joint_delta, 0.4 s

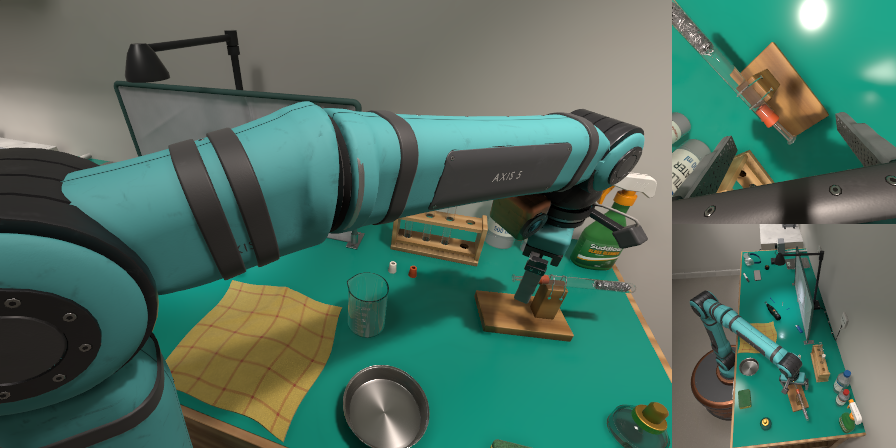R joints 44 -1 99 5 76 -118, 515 -409 985, 13 -2 -99, -95 28 -14, 110. Camera 9 -238 1362, 78 28 -56, 33 -94 0

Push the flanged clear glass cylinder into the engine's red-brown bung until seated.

R544474543602412831500
